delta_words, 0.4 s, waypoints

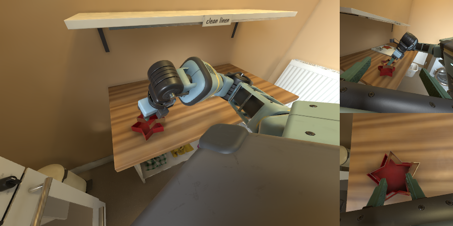R -68 320 317, -28 89 35, 81 2 59, 43. L -265 148 64, 67 7 74, 74 7 -67, 110. Camera 393, 0 70 72, 100 0 0

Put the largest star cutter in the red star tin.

R left 2 down 1 near 3 tipaway 0 open 3 L right 0
